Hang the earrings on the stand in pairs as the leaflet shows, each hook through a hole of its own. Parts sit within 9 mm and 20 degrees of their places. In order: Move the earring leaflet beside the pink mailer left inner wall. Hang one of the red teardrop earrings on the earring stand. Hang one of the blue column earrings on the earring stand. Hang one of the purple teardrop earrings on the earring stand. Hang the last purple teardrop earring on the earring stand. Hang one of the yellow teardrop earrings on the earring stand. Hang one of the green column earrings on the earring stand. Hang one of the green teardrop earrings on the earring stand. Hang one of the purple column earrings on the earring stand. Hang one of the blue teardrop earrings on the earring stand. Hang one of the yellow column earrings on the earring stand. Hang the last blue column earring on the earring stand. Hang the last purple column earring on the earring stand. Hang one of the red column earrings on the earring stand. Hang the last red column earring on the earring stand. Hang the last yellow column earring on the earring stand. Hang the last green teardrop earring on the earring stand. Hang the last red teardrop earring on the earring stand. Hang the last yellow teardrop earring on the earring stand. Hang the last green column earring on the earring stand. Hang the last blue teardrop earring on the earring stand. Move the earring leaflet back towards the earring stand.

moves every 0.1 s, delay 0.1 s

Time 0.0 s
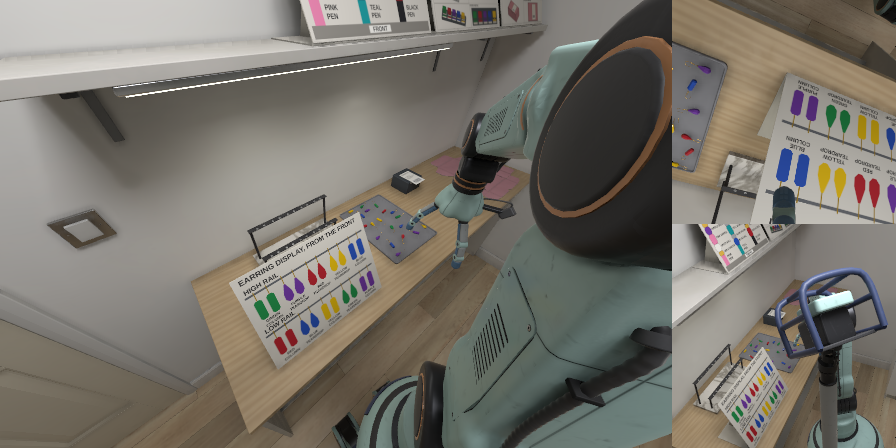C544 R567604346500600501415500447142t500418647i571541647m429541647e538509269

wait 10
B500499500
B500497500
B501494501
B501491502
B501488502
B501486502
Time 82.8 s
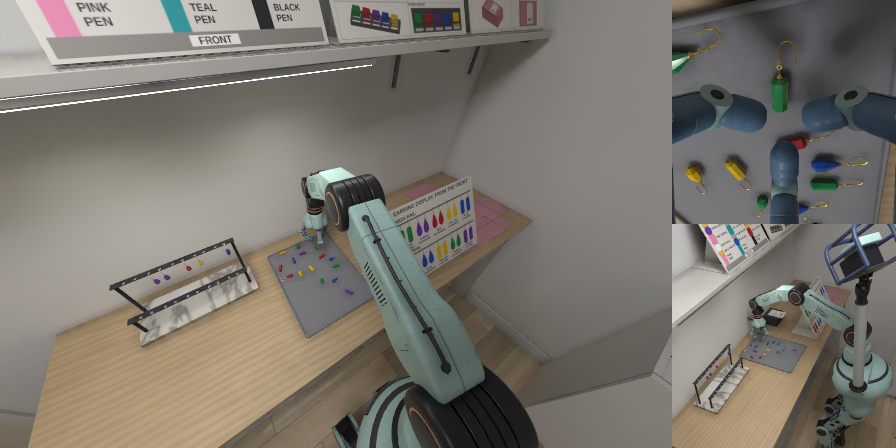C544 R480675405499599488598499482024t500480633i517510633m483510633e509573340

hold
hold
hold
hold
R501508492501500497500
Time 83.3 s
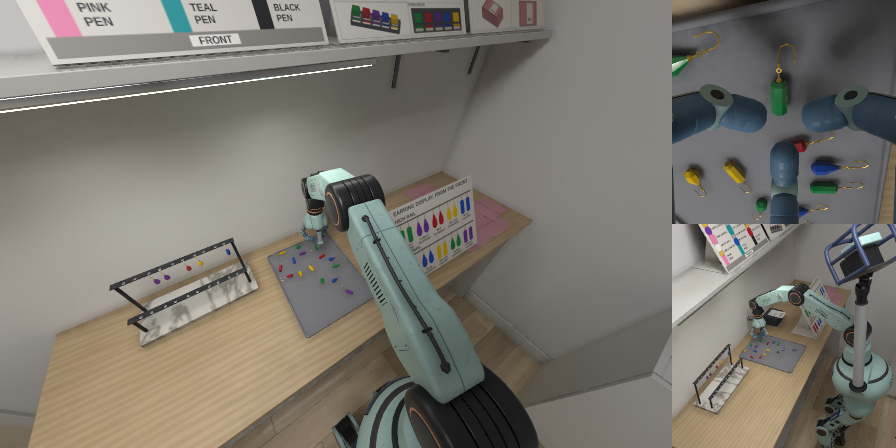C544 R479676405499599489598499483024t500480633i517510633m483510633e509573340

R502515485502501495500
R501517489
R500515496500500499500
R500512500
R501506501
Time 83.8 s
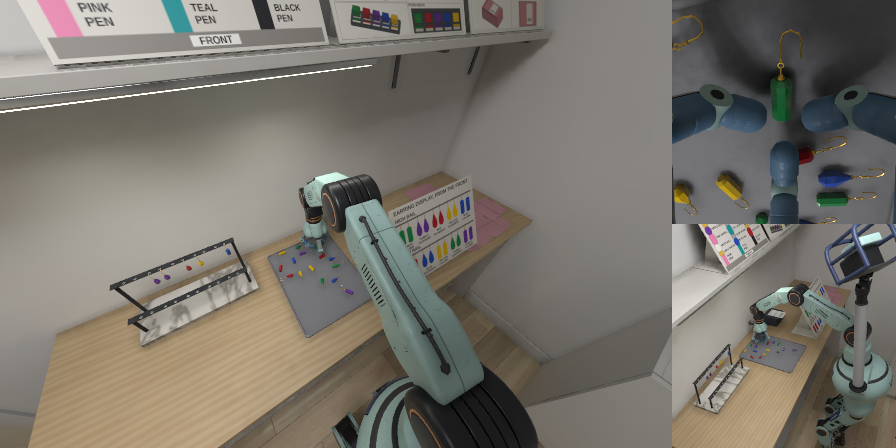C544 R480682401503599490598495482024t500480633i517510633m483510633e507573339

R505500502
R508496503
R506496502
hold
hold
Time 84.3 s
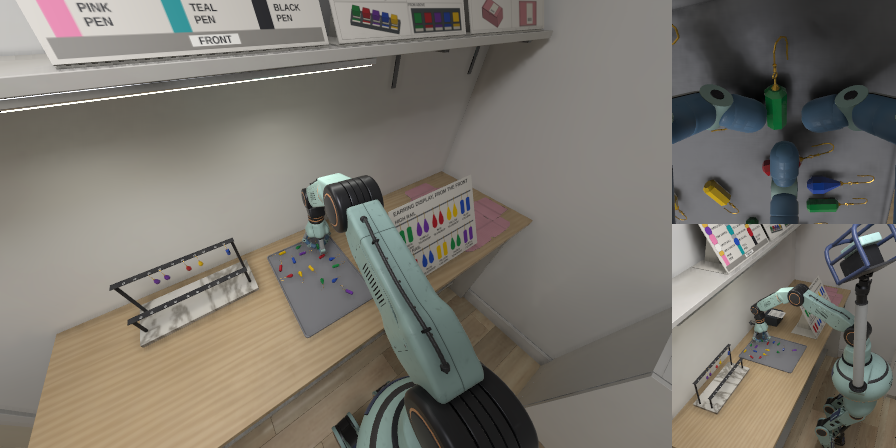C544 R482683402503599490598495482024t500480633i517510633m483510633e508573340

hold
hold
R498503499t500504500i497498500m503498500
R497505498t500505500i495497500m504497500
R497503499t500505500m504497500
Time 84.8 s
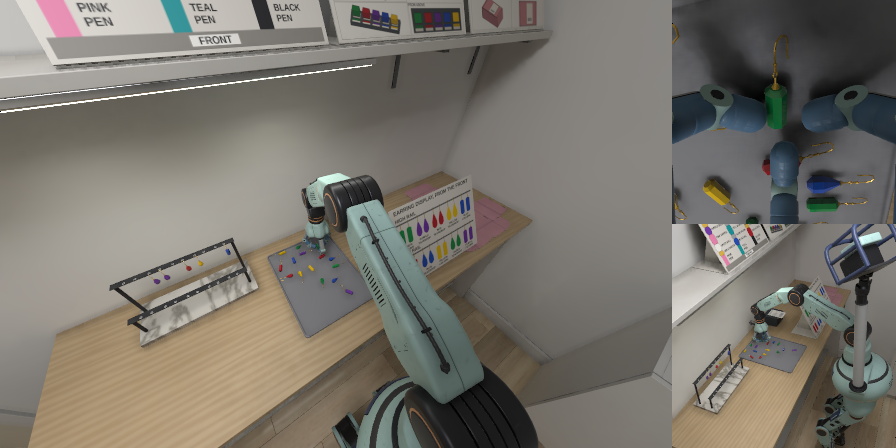C544 R482683401503599490598495482023t500481633i517510633m483510633e508573340

Rt500501499i498498498m502499498
R500500500t500502499i497498498m503498498
hold
hold
hold
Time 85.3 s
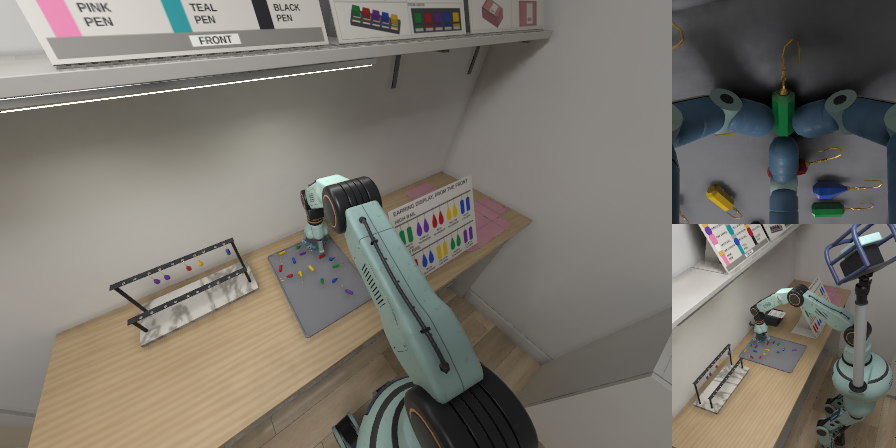C544 R481684401503599490598495482012t500485632i512507632m488507631e507574340

Rm501500500
hold
R499498500t500502499i499498499
R496489497501499500500
R490479492502499501500
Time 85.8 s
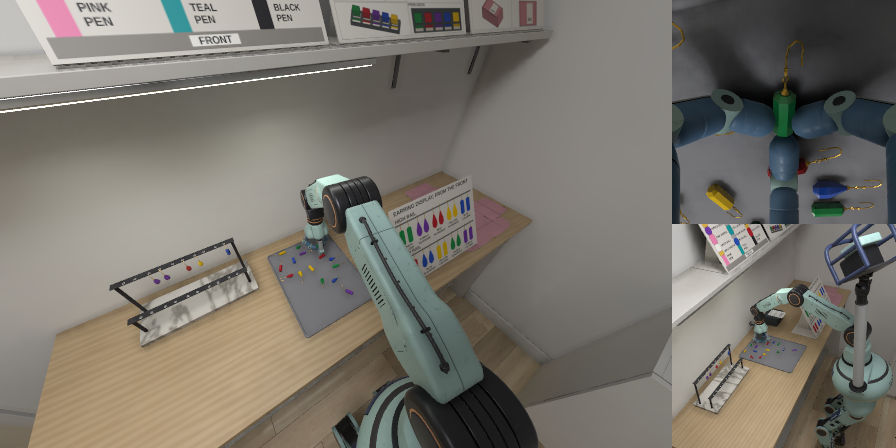C544 R481684401503599490598495482011t500486632i511507632m490506631e507574340

R478473483503498503500i498498499
R465470474504497505500
R457472469505498507500
R452475466506499509500
R451478464507499511500
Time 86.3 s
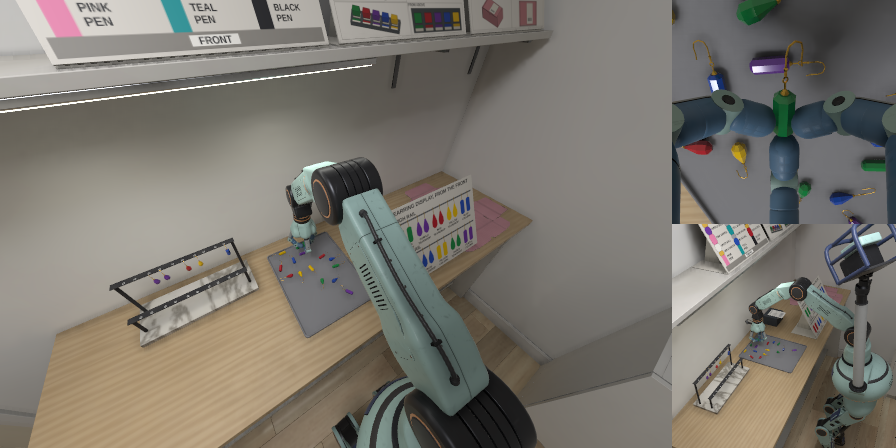C544 R467670391496600497599503485010t500486632i511507632m490506631e503557330

R450480463508500512500
R451483464509502512500
R449484464509502513500
R449485464509501514500
R449486464510499514500
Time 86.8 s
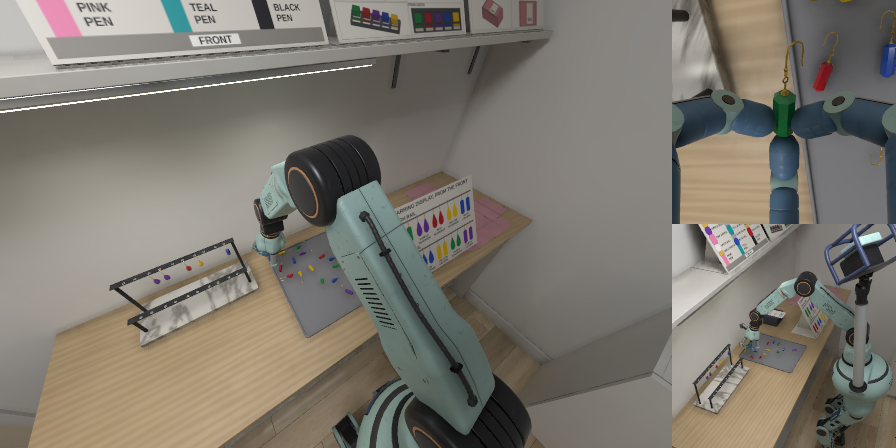C544 R435658370472595515595529487010t500486632i511507632m490506631e497540311

R448486464512496513500
R448487464513493513500
R449488465513492513500
R448489465513492513500
R445489466512493513500
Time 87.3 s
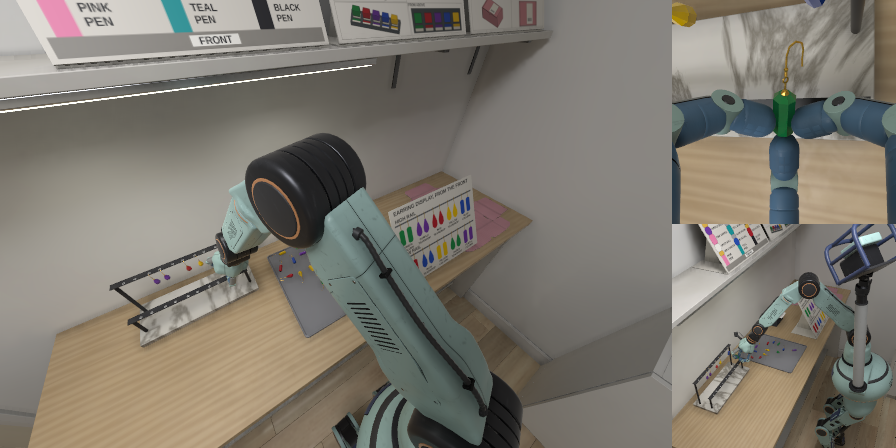C544 R409651353451581530586551504010t500486632i511507632m490506631e491537300

R442490465511494514500
R443491468509495515500
R444492471507496516500
R444495475505497516500
R448498480504499514500i499497499
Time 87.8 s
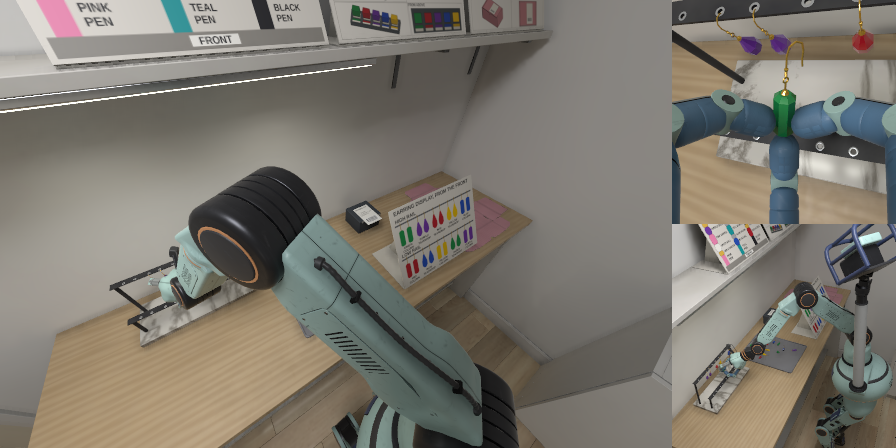C544 R378645335429559538569569523010t500486632i511507632m490506631e478544292

R457500489503500511500
R467502497502500508500
R477504503501500506500
R484505506
R492503504
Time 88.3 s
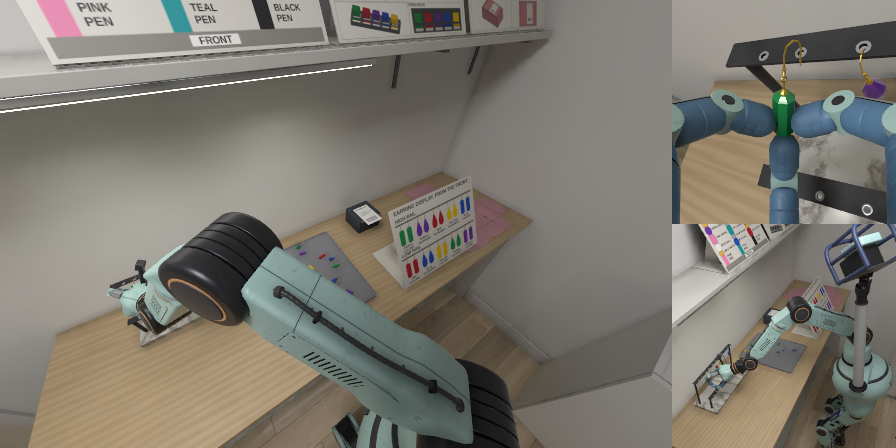C544 R356646330419542540555579527010t500486632i511507632m490506631e466558289

R498501502500500501500
hold
hold
R500502501
R499504502
